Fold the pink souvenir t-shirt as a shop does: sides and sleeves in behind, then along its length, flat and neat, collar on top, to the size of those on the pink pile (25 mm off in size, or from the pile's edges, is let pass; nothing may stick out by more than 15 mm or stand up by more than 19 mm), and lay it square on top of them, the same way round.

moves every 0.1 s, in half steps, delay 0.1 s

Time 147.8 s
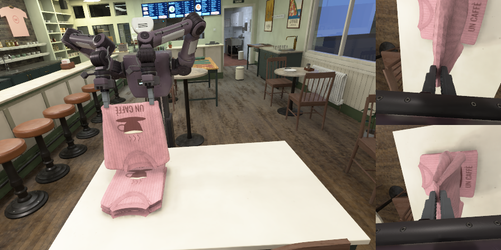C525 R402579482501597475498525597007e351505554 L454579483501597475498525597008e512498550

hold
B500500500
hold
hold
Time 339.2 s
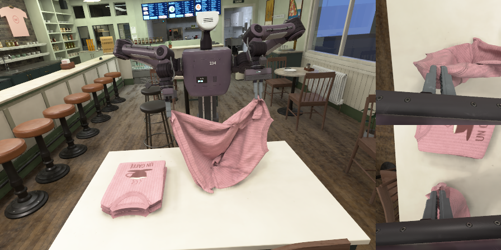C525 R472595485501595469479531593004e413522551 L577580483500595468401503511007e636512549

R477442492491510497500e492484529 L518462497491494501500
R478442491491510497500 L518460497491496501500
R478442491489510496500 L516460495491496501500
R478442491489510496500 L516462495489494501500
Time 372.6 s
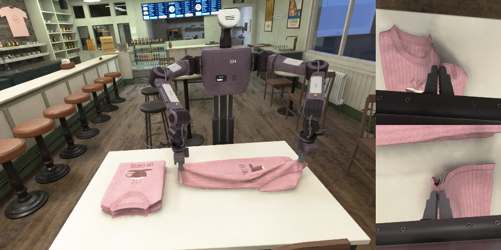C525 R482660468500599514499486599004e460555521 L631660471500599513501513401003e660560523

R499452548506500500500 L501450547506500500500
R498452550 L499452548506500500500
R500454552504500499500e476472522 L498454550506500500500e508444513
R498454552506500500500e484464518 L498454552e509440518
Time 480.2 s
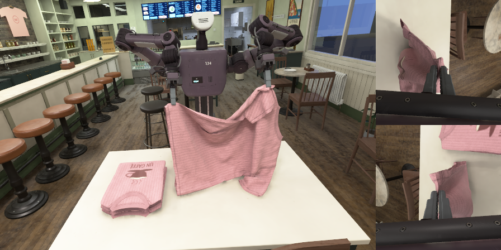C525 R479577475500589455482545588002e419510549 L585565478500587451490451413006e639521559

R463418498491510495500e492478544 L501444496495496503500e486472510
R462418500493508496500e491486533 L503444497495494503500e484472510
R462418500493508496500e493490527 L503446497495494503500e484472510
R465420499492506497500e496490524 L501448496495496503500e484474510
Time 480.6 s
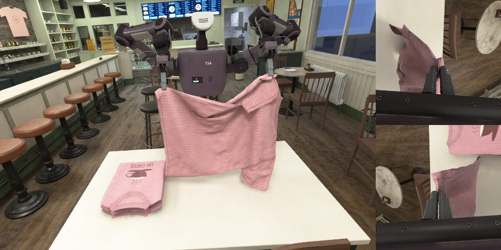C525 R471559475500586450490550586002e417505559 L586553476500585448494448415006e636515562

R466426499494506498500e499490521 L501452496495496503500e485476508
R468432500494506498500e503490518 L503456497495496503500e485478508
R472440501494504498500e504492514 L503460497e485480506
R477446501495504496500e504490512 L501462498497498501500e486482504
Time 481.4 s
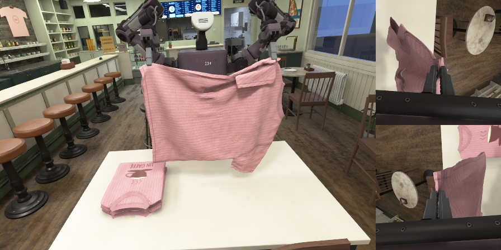C525 R459533474500583444498556583002e417500569 L587537474501583444500444417006e631506566

R493480502 L501488498
R493488502498502499500 L498492499
R496492501 L497494501
hold
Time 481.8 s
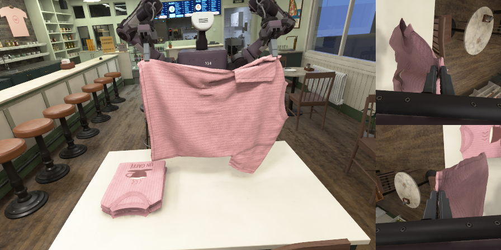C525 R458530473500582443499557582002e418499570 L587535473501582443501443418006e630505566

hold
hold
hold
hold
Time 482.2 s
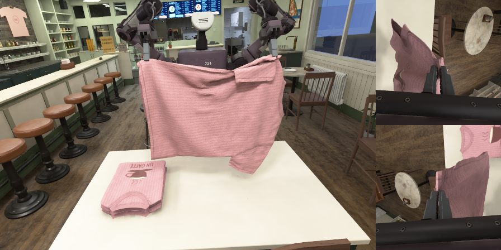C525 R458530473499582443499557582002e418499570 L587535474501582443500443418006e630505566

hold
R499500504
hold
B500503500
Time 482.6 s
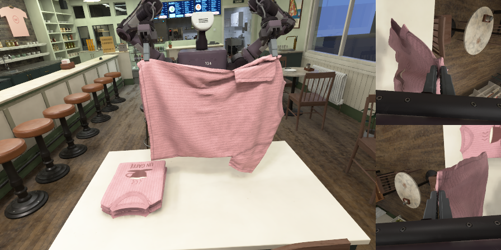C525 R458530473499582443499557582002e418499570 L587535473501582443500443418006e630505566

B500513500
B500527500
L512500502499500502500 B500539500
B500546500
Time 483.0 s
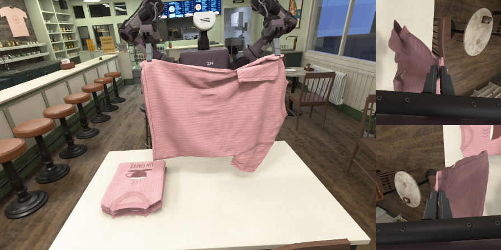C525 R462530473500582443500557582002e423499570 L592534473501582443500443418006e635505566

L518502502 B500549500
B500547500
B500540500
B500529500
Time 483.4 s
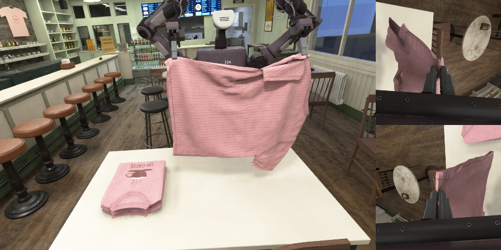C525 R489530472499582443499557582002e444499568 L618535471500582443501443418006e656505565

B500515500
hold
hold
hold
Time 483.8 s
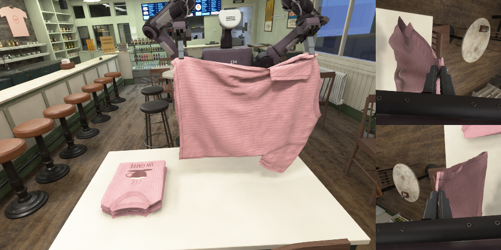C525 R492530471499582443499557582002e452500568 L621535471500582443501443418006e664504564

hold
hold
hold
hold
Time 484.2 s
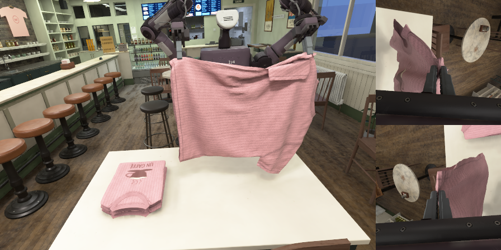C525 R492530471500582443499557582002e452499568 L621535471500582443501443418006e664505564

hold
hold
hold
hold
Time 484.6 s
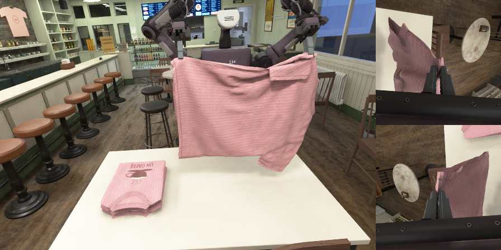C525 R492530471499582443499557582002e452499568 L621535471500582443501443418006e664505564

hold
hold
hold
hold
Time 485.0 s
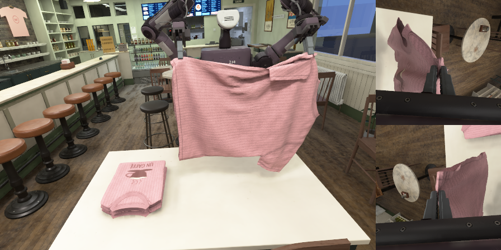C525 R492530471499582443499557582002e452499568 L621535471500582443501443418006e664505564

hold
hold
hold
hold
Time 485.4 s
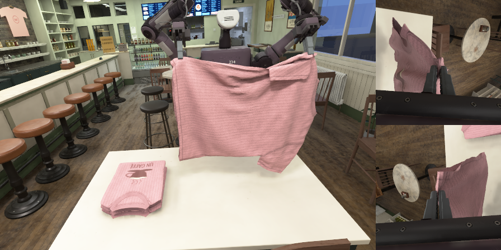C525 R492530471499582443499557582002e452499568 L621535471500582443501443418006e664505564

hold
hold
hold
hold
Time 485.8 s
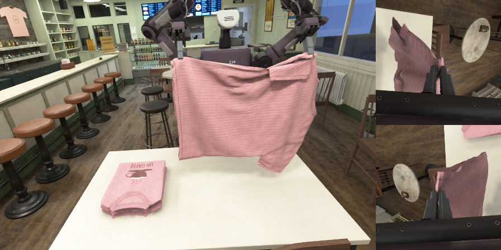C525 R492530471499582443499557582002e452499568 L621535471500582443501443418006e664505564

hold
hold
hold
hold
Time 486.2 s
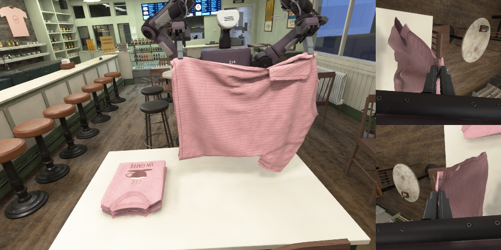C525 R492530471499582443499557582002e452499568 L621535471500582443501443418006e664505564

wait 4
R498500499 L500500500
R497500495499500497500 L500500494498500499500
R494500487 L498502487
R490502480496500499500 L498504480496500499500
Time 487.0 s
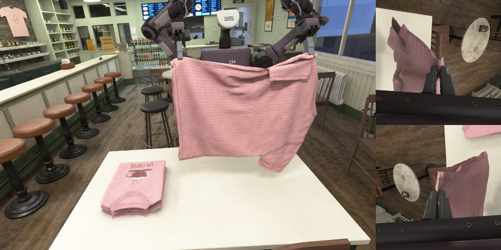C525 R492530470500582442500558582002e452499568 L621535470500582442500442418006e664505564

R488504473496500501500 L498504474496500501500
R487504468496500501500 L497504470496500501500
R486502466494500500500 L499506466494500500500
R486502466494500500500 L497506465494500500500
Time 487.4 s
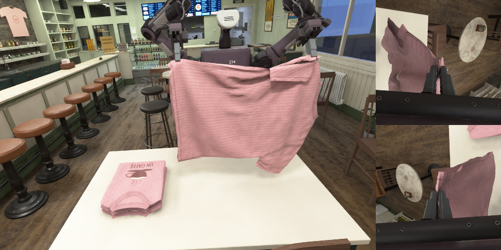C525 R489531463500580440500560580002e452500565 L621536463500580440500440420006e663505561

R485502468494500500500 L498504468494500500500
R485502468494500500500 L498504468494500500500e495508471
R485504468494500500500 L498506468494500500500
R486502466494500500500 L498506468494500500500
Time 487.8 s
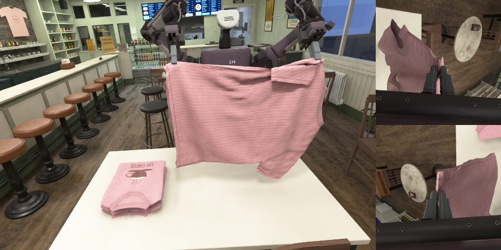C525 R486532455500578437500563578002e452502562 L620538455500578437500437422006e662506556

R488502473 L499504472
R490500480496500499500e508498488 L499502479496500501500
R492500487 L498500487
R496498494 L500500494
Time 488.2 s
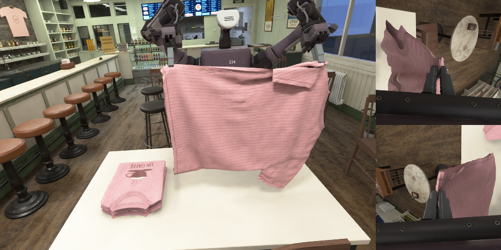C525 R484533448501576435500565576002e453502559 L620540448500576435500435424006e661507553

R498500499497502501500
hold
R499498504
hold
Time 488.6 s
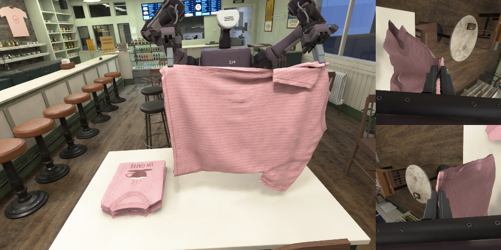C525 R483533448500575434500566575002e453502559 L620540448500576434500434424006e661507552

hold
hold
hold
R501498504 L503498505
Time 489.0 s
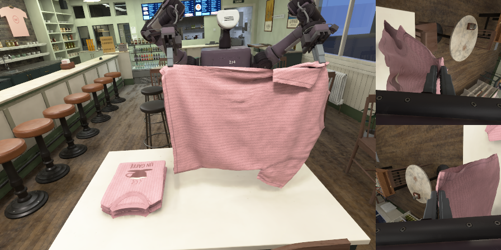C525 R483533448500575434500566575002e453502559 L620540448500576435500435424006e661507552

hold
hold
hold
hold
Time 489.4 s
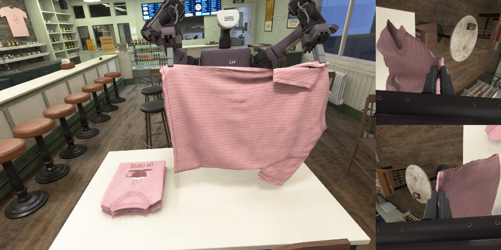C525 R484533448500575434500566575002e453502559 L620540448500576435500435424006e661507552

hold
hold
hold
hold
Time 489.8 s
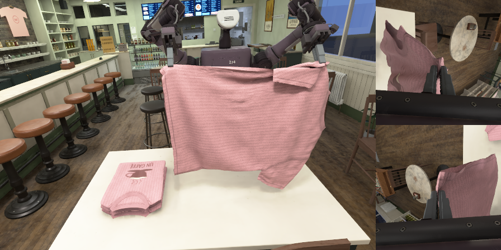C525 R483533448500575434500566575002e453502559 L620540448500576435500435424006e661507552

hold
hold
hold
hold
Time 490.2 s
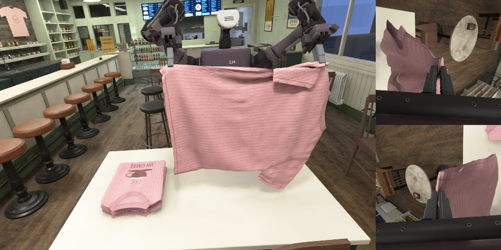C525 R483533448500575434500566575002e453502559 L620540448500576435500435424006e661507552

hold
hold
hold
hold
hold
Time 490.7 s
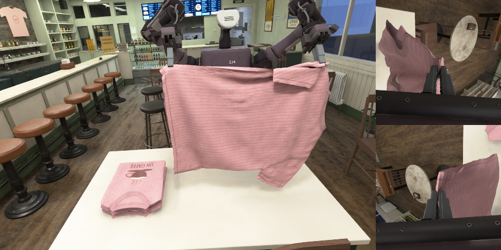C525 R483533448500575434500566575002e453502559 L620540448500576435500435424006e661507552

hold
hold
hold
hold
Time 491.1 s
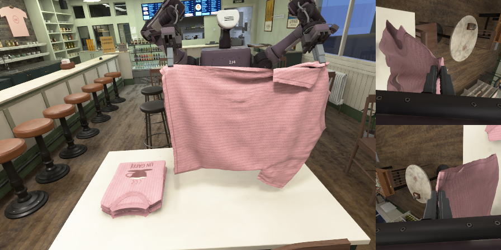C525 R483533448500575434500566575002e453502559 L620540448500576435500435424006e661507552

hold
R499502508501498498500 L499502508500498500500
R500506513 L500508513
R499512521502500501500 L501514521
R499518529504500501500 L503520528504500501500
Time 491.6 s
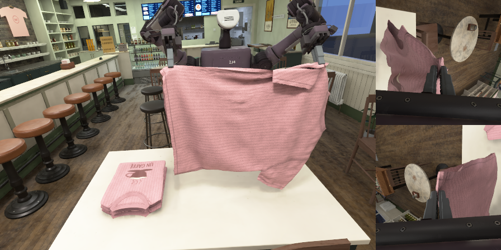C525 R483534449501576435500565576002e452503559 L620541449501576435500435424006e662507553

R500526538506500500500 L503528537506500500500
R501532542509500499500 L501534542508500501500
R500536546511500499500 L501538547511500499500
R498540550515500501500 L500540551515500499500
